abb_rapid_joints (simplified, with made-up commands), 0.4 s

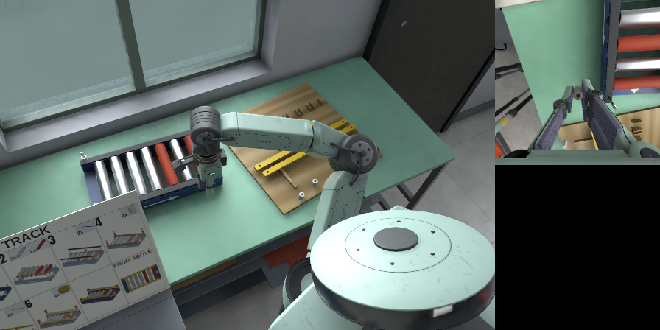R joints 67 115 -67 111 -57 101 -15, 618 -22 127, -1 0 -100, 92 -39 -1, 14. Torso joints 605. Base. Camera 132 344 1083, 40 -42 -81, -67 -74 5
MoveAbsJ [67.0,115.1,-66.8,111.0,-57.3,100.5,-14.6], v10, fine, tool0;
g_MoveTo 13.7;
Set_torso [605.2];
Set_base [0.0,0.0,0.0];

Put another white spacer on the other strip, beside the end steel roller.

MoveAbsJ [47.6,115.1,-72.8,99.0,-61.8,101.0,-8.8], v300, fine, tool0;
g_MoveTo 7.8;
